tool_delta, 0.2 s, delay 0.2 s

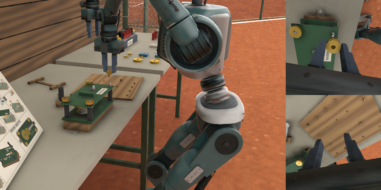R -225 298 1590, 1 100 1, 58 -1 81, 42. L -126 384 1308, 1 100 0, 92 0 -39, 28. Base. Camera 559, 1 35 94, 100 -2 0

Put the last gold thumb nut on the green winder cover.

R500500500 L501498533500500500491 B500500500
